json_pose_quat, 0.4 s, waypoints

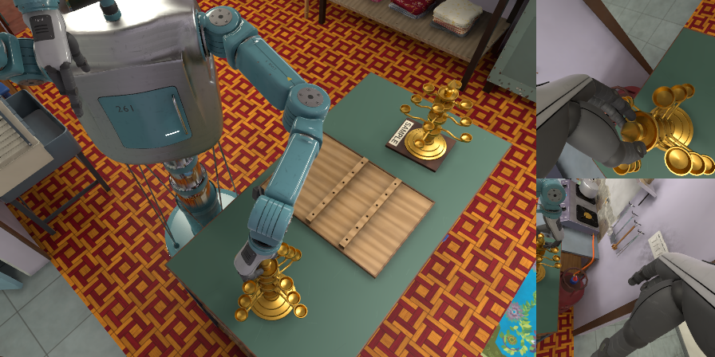R 287 -30 1455, 0 0 -100, 100 0 0, 72, tips 15 -12 123, 15 105 124, 6 43 74. L 544 249 1101, -15 35 -93, -38 84 38, 30, tips 16 -24 124, 24 -69 125, 7 -69 125. Base. Camera 865 263 1939, -54 3 -84, 15 99 -7
{"right": {"position": [0.287, -0.030, 1.455], "rotation": [0.000, 0.707, 0.707, 0.000], "gripper": 0.072, "thumb": [0.015, -0.012, 0.123], "index": [0.015, 0.105, 0.124], "middle": [0.006, 0.043, 0.074]}, "left": {"position": [0.544, 0.249, 1.101], "rotation": [0.040, 0.206, -0.959, -0.189], "gripper": 0.030, "thumb": [0.016, -0.024, 0.124], "index": [0.024, -0.069, 0.125], "middle": [0.007, -0.069, 0.125]}, "base": [0.000, 0.000, 0.000]}

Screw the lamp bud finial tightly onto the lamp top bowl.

{"right": {"index": [0.015, 0.106, 0.124], "middle": [0.006, 0.044, 0.074]}, "left": {"position": [0.545, 0.250, 1.101], "rotation": [0.117, 0.603, -0.774, -0.152]}}
